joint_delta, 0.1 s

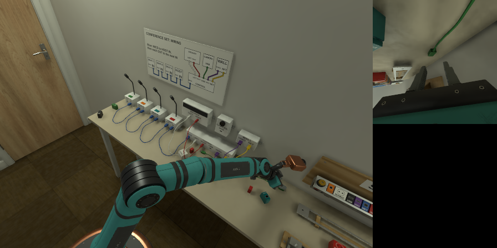R joints 18 20 94 -43 25 55, 921 -352 59, 58 -49 -64, 65 76 0, 42. Base. Camera 180 -367 880, 53 54 -65, 74 -67 5

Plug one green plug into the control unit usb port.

R501514498471499538500 B500500500
